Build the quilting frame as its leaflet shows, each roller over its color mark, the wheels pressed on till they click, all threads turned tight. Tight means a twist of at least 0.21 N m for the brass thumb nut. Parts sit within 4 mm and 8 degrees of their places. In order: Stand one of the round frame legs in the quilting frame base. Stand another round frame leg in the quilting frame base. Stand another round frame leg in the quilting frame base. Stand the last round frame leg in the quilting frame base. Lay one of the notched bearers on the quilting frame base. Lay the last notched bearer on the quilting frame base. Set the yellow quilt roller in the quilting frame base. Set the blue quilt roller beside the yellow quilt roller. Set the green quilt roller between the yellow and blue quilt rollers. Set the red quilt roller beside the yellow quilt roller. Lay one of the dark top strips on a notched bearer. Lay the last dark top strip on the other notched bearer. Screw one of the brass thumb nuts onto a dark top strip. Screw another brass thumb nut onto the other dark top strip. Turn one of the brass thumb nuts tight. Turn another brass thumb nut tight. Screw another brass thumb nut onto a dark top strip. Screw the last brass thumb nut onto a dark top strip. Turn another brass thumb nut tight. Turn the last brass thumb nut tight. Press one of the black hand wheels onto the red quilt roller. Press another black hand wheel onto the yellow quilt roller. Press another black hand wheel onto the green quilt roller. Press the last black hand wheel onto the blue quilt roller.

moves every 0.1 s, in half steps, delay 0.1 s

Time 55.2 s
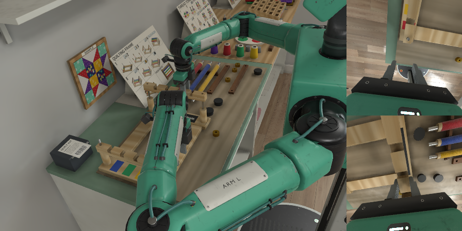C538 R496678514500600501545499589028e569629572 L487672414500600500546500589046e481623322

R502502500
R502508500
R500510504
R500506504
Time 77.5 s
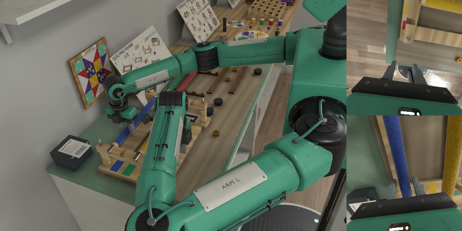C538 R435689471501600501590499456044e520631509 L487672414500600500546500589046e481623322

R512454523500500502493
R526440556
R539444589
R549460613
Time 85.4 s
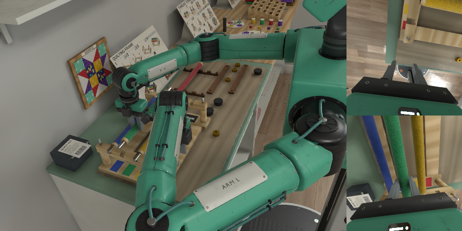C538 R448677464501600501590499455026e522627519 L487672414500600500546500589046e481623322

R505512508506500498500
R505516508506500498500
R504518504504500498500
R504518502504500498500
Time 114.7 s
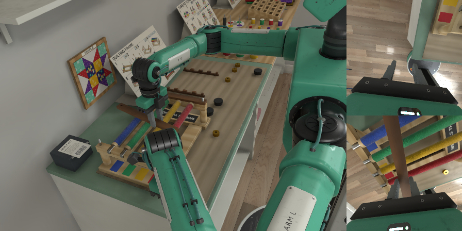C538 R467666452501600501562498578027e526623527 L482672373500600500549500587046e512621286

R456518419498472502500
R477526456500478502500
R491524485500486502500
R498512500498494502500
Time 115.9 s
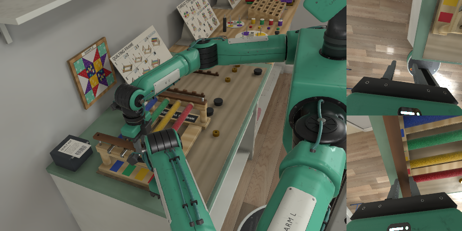C538 R456675431500600501545499589027e518625501 L482672373500600500549500587046e512621286

R502518502500500502500
hold
R502502500
hold
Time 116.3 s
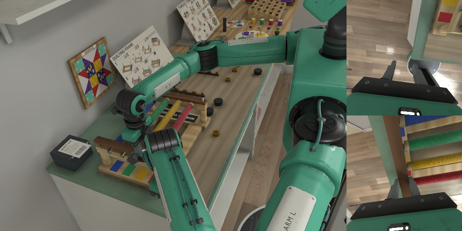C538 R455678431499600501545499589027e518627500 L482672373500600500549500587046e512621286

hold
R502502502
R502508502
R502508506
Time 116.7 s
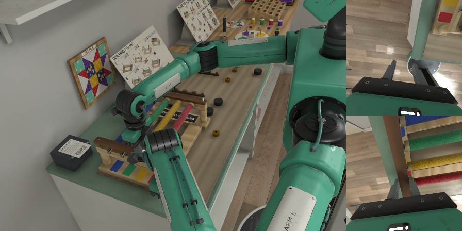C538 R455679431499600501545499589027e518627500 L482672373500600500549500587046e512621286

R500506506
R504504500
R504504494
R500500494
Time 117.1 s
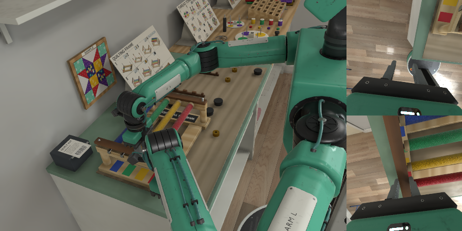C538 R456681431499600502545499589027e518628500 L482672373500600500549500587046e512621286

R496498498
R502498502
R510498503
R506500502
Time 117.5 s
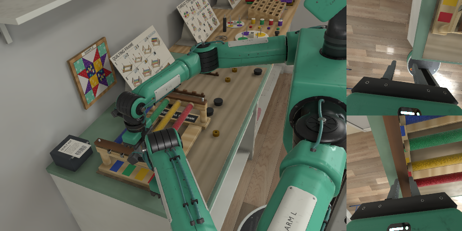C538 R456681431499600501545499589027e518628500 L482672373500600500549500587046e512621286

R500502498
R500508496
R502514498
R502512498
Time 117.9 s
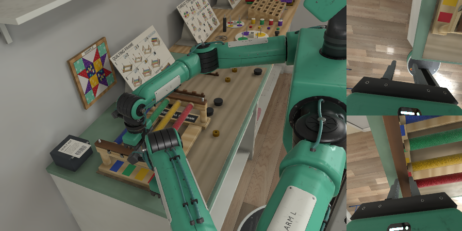C538 R455682431499600502545499589027e518628500 L482672373500600500549500587046e512621286

hold
hold
R502500498498500500519
hold
hold
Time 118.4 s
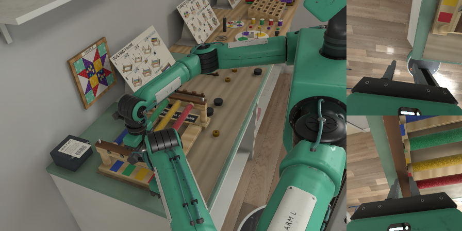C538 R455684431499600502545499589028e518629500 L482672373500600500549500587046e512621286

hold
R502494502 L504498506500500500503
R502480504 L510500519500502500500
R507464510 L519506539
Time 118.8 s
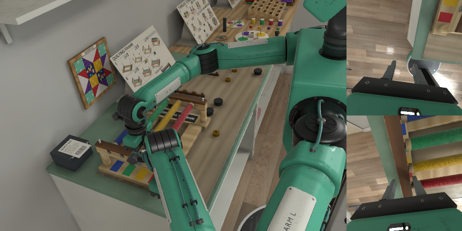C538 R455684430499600501545499589046e518629500 L482672373500600500549500587048e512621286

R517450541 L532512572500504500500
R530444576 L542518601500506500500e416512577
R540456605 L549520621500506500500e403516602
R547476619500500498500 L552522624500506502500e405516620
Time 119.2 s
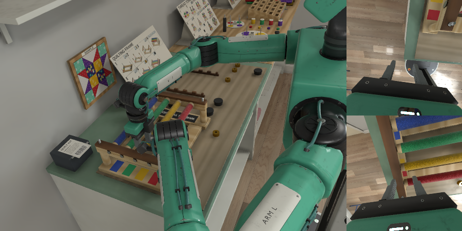C538 R458674438498600501545499589046e519624509 L487675388500600500551500586049e499624297

R549490623 L554524624500506500500
R551494620 L551522622500506500500
R551496620 L551522622500506500500
R549498623 L551522622502506500500
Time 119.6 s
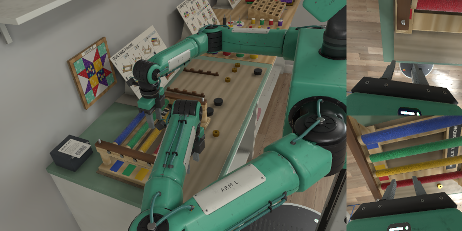C538 R468671465499600501545499589046e530624534 L498680416500600500555500583049e479628325

R550498625 L552524624502506500500
R552498624 L552524624502506500500e479520650
R549498623 L552522624500506500500
R549498621 L551522622502506502500
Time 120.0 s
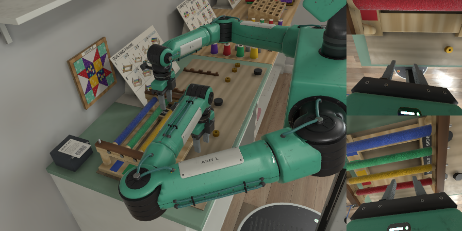C538 R478671492499600501545500589046e546624555 L508686443500600500559500581049e471634359

R549498621 L551526620502508500500
R549498619 L549528619502508500500
R547496621 L545536615502506500500
R547496619 L540542599502506500500e538522601
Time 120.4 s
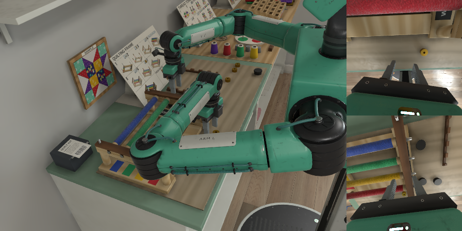C538 R488671519500600501545500589046e565624570 L519692471500600500563500578049e474639390

R545496613 L527544564
R542498601 L512536527502504500500
R530498572 L500520504
R517496543 L498504498
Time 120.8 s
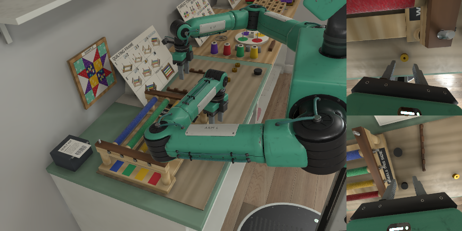C538 R497671544500600500545500589046e583624578 L525701486500600500566500575049e480643405

R510496519
hold
hold
hold
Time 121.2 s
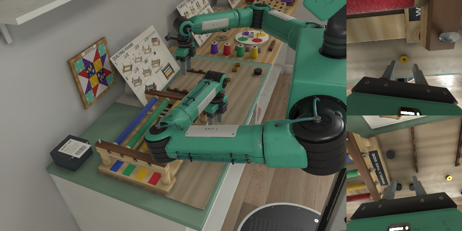C538 R500670551500600500545500589046e588624580 L525702486500600500566500575049e480644405

R500498496
hold
R500498494 L500498494
hold
R500496494
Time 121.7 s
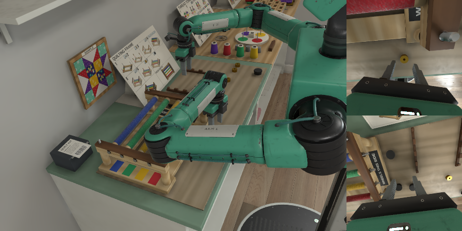C538 R500671550500600501545499589046e588624580 L525702486500600500566500575049e479644405

L500500498
hold
hold
L502508498
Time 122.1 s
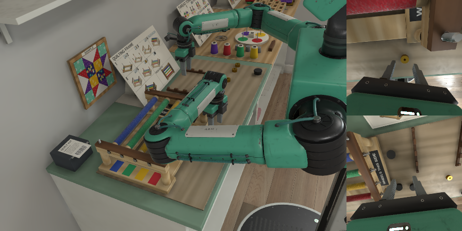C538 R499670550500600501545499589046e587624580 L524702486500600500566500575049e479644405

L502522500
L502538500
L500546500
L500542498
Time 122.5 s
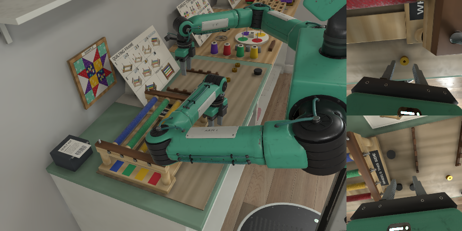C538 R499670550500600501545499589046e587624580 L524707486500600500566500575049e480647405

L502532498500500502460
L502516498500500502460
L502504498502500500460
L500500498502500500490
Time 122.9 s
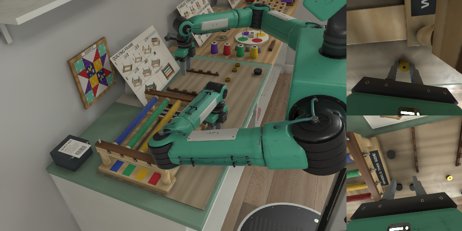C538 R499670550500600501545499589046e587624580 L524714486499600500566501575029e481650405

L500500498500500500490
L500486498500500500490
L500468498500498500500e494480502
L500436498500486500500e490466503
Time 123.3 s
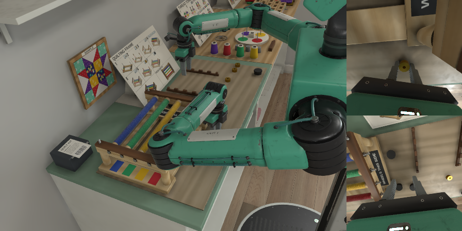C538 R499670550500600501545499589046e587624580 L524713486500600500566500575029e481650404

L498402496500470500500e488458501
L481386489500454500500e483450491
L463382485500442500500
L438398477500436500500
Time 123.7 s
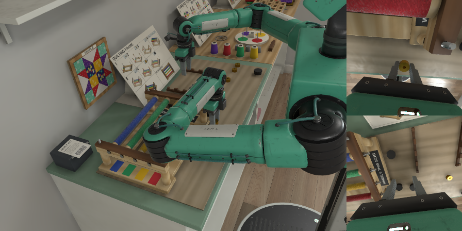C538 R499670550500600501545499589046e587624580 L523695486500600501549500587029e478641404

L415416468500434500500
L395442464500434500500
L387468461500436500500
L383484459500436500500
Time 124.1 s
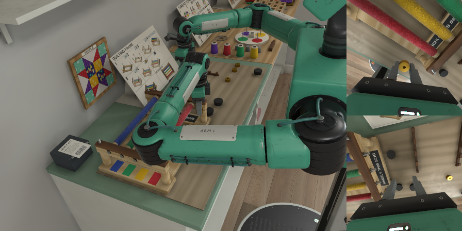C538 R499670550500600501545499589046e587624580 L505676480500600501501500600029e473633393

L381492459500436500500e487492437
R502498498 L381494459500436500500
L378494457500434502500
L378494457500434502500
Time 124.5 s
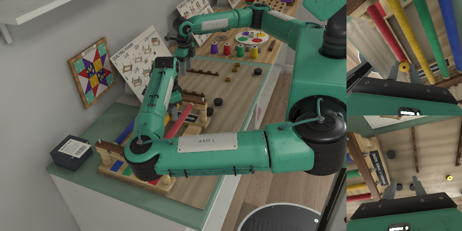C538 R499670550500600501545499589046e587624580 L478674471501600500454500589029e471632378

L381494459500436502500
L381494459500436500500e498492476
L381494459500436500500e499488484
L378494457500436502500e499490492
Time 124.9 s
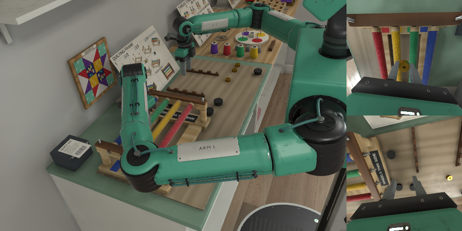C538 R499670550500600501545499589046e587624580 L452673461501600500417500555029e470631371

L381494459500436502500e499490508
L385494463500434502500e500492520
L393494466500436502500e500486528
L422494474500446502500
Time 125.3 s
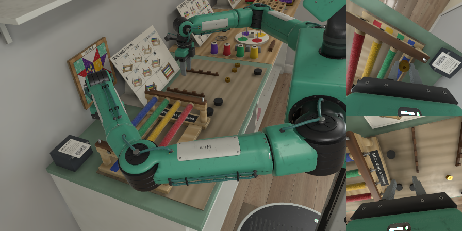C538 R499670550500600501545499589046e587624580 L425673452501600500400501508029e470628370

L448494482500456502500
L477498492500474502500
hold
hold
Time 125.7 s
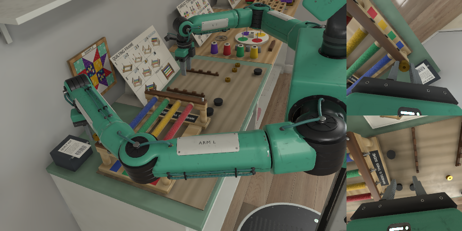C538 R499670550500600501545499589046e587624580 L412672448500600500403500475029e470626374

hold
hold
hold
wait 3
L501506512
